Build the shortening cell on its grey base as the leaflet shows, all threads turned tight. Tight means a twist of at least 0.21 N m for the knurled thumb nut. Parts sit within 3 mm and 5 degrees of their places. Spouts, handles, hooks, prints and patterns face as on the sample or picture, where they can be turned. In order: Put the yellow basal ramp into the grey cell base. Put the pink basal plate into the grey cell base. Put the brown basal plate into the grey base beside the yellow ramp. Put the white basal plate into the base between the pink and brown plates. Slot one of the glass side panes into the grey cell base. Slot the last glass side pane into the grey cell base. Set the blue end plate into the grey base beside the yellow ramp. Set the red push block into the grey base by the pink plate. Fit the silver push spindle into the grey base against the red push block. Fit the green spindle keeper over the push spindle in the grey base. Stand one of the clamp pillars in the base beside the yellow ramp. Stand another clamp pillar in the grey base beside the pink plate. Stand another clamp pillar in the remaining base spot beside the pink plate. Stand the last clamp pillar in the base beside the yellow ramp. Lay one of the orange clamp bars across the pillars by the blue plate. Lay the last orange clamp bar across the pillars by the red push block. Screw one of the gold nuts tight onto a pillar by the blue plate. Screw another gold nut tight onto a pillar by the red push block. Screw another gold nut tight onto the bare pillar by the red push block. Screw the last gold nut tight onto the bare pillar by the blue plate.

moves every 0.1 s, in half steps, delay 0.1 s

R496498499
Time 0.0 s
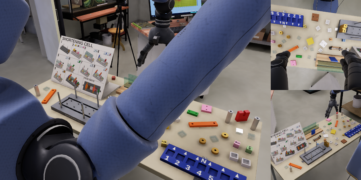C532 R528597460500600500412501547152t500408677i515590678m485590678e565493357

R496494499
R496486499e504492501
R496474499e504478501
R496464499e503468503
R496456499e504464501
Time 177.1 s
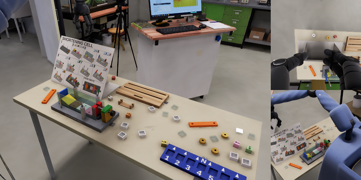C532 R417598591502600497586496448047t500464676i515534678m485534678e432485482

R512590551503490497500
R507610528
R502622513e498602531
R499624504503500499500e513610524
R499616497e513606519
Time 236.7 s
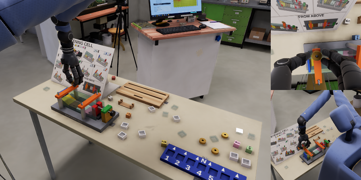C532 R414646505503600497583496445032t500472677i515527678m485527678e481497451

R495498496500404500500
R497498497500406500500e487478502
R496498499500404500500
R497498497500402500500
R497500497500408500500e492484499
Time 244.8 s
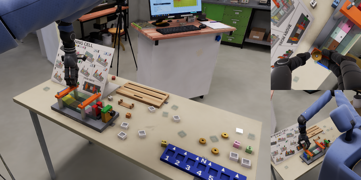C532 R414646505500600496506496400033t500472677i515527678m485527678e485502449

R496496499502404501500
R494498498502404501500e480476508
R494498498501404498500
R492496497501404498500
R495498496500402500500e486480504
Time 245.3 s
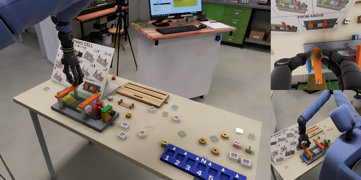C532 R414646506503600498583496444032t500472677i515527678m485527678e479495452

R497498497500404500500
R497496497500404500500
R497498497500406500500e487482502
R497498497500404500500
R497500497500410500500e513510494
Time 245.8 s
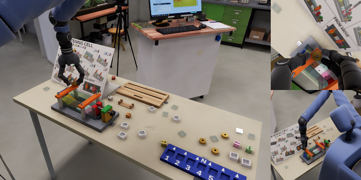C532 R414646505504600500595496532032t500472677i515527678m485527678e475488453

R499502497500416500500e522524491
R499502496500444500500
R499500497500476500500
hold
hold
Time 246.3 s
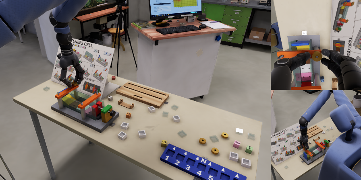C532 R414647504503600502559497581032t500472677i515527678m485527678e477489451

Rt500502500i500499500
R498498499500502500500t500506500i500495500m500491500
R498496499500504500500m500490500
R498496499500504500500t500506500i500495500m500495500
R498498499500506500500t500501500i500495500m500501500
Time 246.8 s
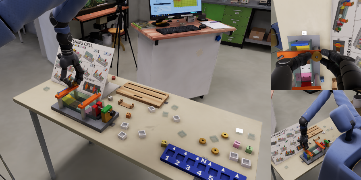C532 R414646504503600502560497580025t500476677i515524678m485523678e477490451

R496498499501510498500i500495500
R496498499501516498500t500510496i500494498m500490497
R496498501500532500500t500520492i500488495m500483494
R497498501500552500500i500488495m500482494
R497498501500574500500
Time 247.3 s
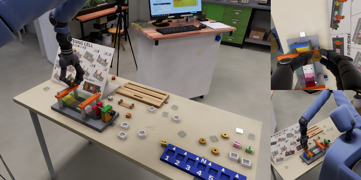C532 R414647505503600501572496569020t500478676i515519678m485522678e477491452

R497496501500590500500t500520492i500487495m500482494e513524500
R497496501500596500500t500522490i500486494m500480493
R497498501500598500500t500525489i500484493m500479492e513526498
R499496502500598500500
R499496502500598500500
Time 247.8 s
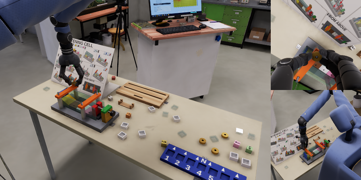C532 R414647505504600499600497504018t500479676i515519677m485522678e480497452

R500496500501598498500t500524489e519526494
R500496500501596498500
R500496500500598500500e521526488
R500496500500598500500
R501496498500598500500
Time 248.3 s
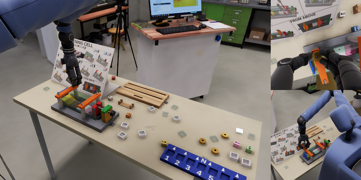C532 R414647506501600497555496417018t500479676i515518677m485521678e485504450

R501496498501598498500e519526487
R499496497501598498500
R499496497500598500500e517526487
R499496497500594500500
R499496497500582500500
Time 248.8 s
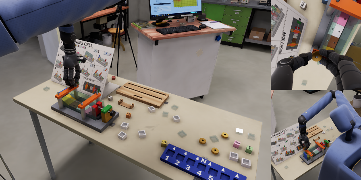C532 R415647505499600497465497406018t500479676i515518677m485521678e490511446

R499496497500564500500
R498496499500532500500
R496496499
hold
hold
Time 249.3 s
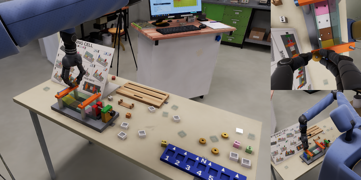C532 R415647505497600498427497432018t500479676i515519677m485521678e493515444

R496496499501522498500e503500497
R496496499500546500500
R497496497500568500500
R497496497500584500500e512518489
R497496497500586500500
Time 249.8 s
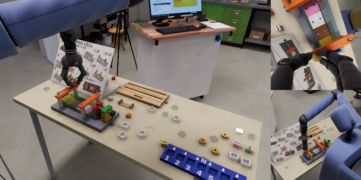C532 R415647505497600500409497458018t500479676i515519677m485521678e494517443

R494496498500576500500
R496496499500550500500
hold
hold
R496496499498522499500e500500500
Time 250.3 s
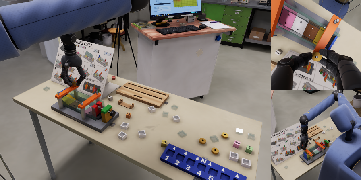C532 R415647504497600501401497512018t500479676i515518677m485521678e496520442

R496496499500546500500
R494496498500566500500
R494496498500582500500e505516498
R494496498500584500500
R494496500500578500500
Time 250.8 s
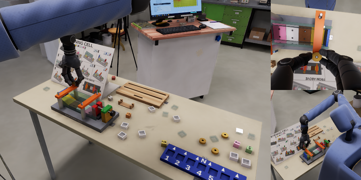C532 R415647504498600502417497556018t500479676i515518677m485521678e496522442

R496496501500552500500e500508500
R496496499500520500500
R497496501500504500500
R497496501
hold
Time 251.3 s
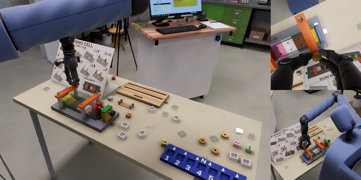C532 R414647504499600503446497584018t500479676i515518677m485521678e496524442

R496496499500514500500
R496496501500536500500
R496496501500560500500
R496496501500578500500e502510501
R494496500500584500500e494486506
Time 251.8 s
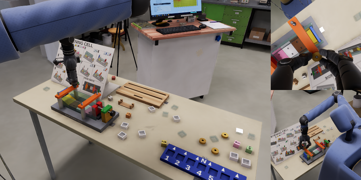C532 R414647504500600503469497595018t500479676i515518677m485521678e496525443

R489496501500580500500e488472511
R482496502502564501500e494486506
R478496503503534503500i500477493m500496499
hold
hold
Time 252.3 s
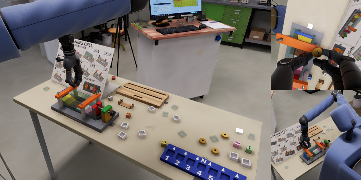C532 R417647503504600502527497596011t500480676i515526678m485502671e494521445

Rt500524489i500475491
R474496508502504505500
hold
Rt500514495i500486496
Rt500501500i500499500
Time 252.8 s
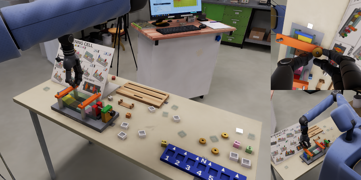C532 R417647503505600501527498596011t500480676i515526679m485502672e493521445

Rt500499500i500501500m500501500
Rt500498499i500503500m500503500
Rt500496499i500504500m500505500
Rt500494500i500505500m500512503
Rt500493501i500502500m500517505
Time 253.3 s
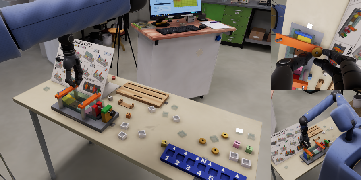C532 R417647503505600501527497596016t500477676i515529679m485504671e493521446

R475496506t500495500i500498499m500517505
Rt500497500i500496500m500512504
Ri500496499m500507502
Rt500502499m500504501
Rt500504499
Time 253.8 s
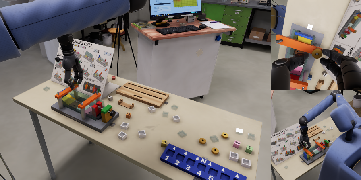C532 R416647503505600502526497596037t500466677i515528679m485524678e493521446

Rt500506499
Rt500507499
Rt500509498m500501500
R481496506505496504500t500510498
R482496504509474503500t500510498
R484496503509450503500t500511498i500498500
R490494503505430504500t500512497i500499500e520498471
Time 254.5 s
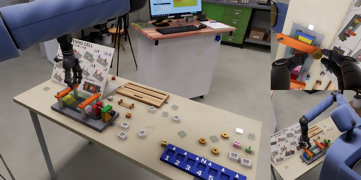C532 R415647503504600504516495599038t500466677i515528678m485527678e494521445

R499494504501418503500t500511497e520492471
R502496501501410503500t500508497
R503498499501410503500t500502499e515492475
R502498501499410502500t500501500
R499498502500410500500t500499501
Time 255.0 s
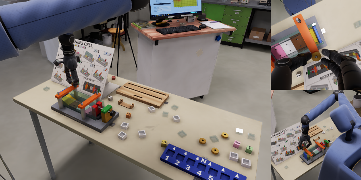C532 R414646504497600506442494581028t500476675i515527678m485527678e497518440

R497498501500410500500t500498501e499490497
R497498501500410500500t500498501
R497498501500410500500t500497501e492484506
R499500502500414500500
R499500502500422500500
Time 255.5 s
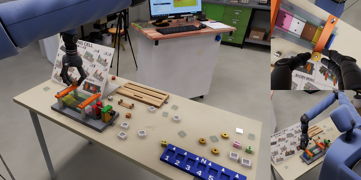C532 R415647504493600501401493509030t500474676i515527678m485527678e495514441

R498502499500448500500t500499500
hold
hold
Rt500503500i500498500m500498500
Rt500505500i500495500m500490500
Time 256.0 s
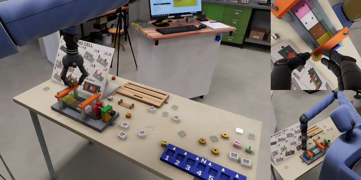C532 R415647505493600498405493471032t500472677i515527678m485527678e494513442

Rt500505500
Rt500505500i500495500m500495500
Rt500499500i500495500m500501500
Rt500499500i500495500
Rt500508497i500495498m500493498
Rt500517494i500491496m500486495
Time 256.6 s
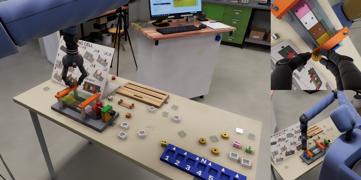C532 R415647505493600498405493471024t500475677i515520679m485522678e494513442

Rt500517494i500490496
R498496499500516500500t500518493i500489496m500486495e504500495
R496496499500538500500
R497496497501552498500
R497496497501556498500t500519492i500487495m500484494
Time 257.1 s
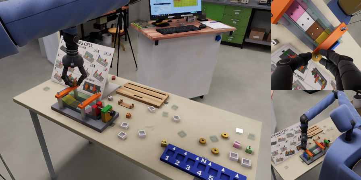C532 R415647505493600500401493489019t500478676i515519677m485520678e494513441

R496496499500540500500t500518493i500488496m500485495
Rt500520492i500487495m500483494
Rt500517493i500489496m500486495
hold
R496496499500502500500
R496496499500516500500e504500495
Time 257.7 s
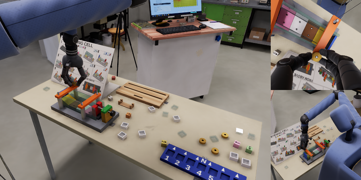C532 R415647504494600501401494512018t500478676i515519677m485520678e496516440

R496496499500534500500
R496496499500534500500
R496496499500524500500t500518493m500485495
Rt500517493m500486495
R496496499500504500500
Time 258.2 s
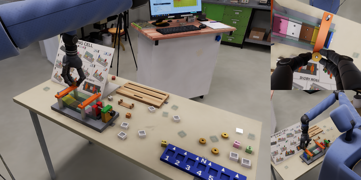C532 R415647504494600503406493534018t500478676i515519677m485520678e497517440

hold
Rt500518493m500485495
Rt500521491i500486494m500482493
R496496499501516498500t500524489i500484493m500480492
R496496499501534498500e503502497
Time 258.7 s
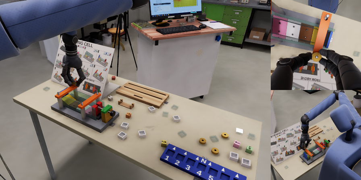C532 R415647504494600503407493536018t500478676i515519677m485520678e497517440

R496496499500534500500t500520492i500487496m500483494
R496496499500524500500t500516494i500490497m500486495
R496496499500512500500
R496496499500504500500
hold
